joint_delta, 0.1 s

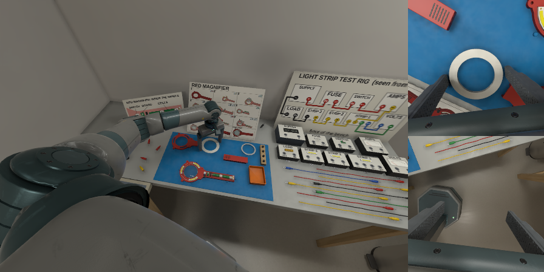R joints -15 124 15 121 -62 72 -145, 449 -426 430, 0 0 -100, 0 -100 0, 128. L joints 41 40 -54 87 -125 88 97, 603 317 14, 0 0 -100, -87 49 0, 118. Torso joints 897. Base. Head 33 50. Camera 120 42 755, 54 35 -77, 55 -84 0

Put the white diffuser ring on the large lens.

L500500500501500501500488 E499500
